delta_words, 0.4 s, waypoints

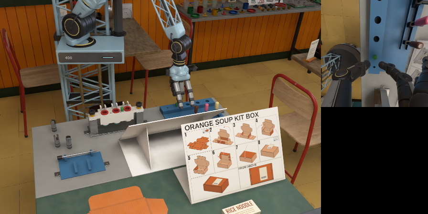R 113 890 1468, -1 100 0, 35 1 -94, 22, tips 0 -23 176, 30 125 157, 0 21 178, -30 125 157. Base. Camera 1786, 2 55 83, 100 -3 0

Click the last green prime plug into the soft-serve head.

R right 1 down 15 away 1 tipright 1 open 1t500500500i500500500m500500500r500500500 B500500500
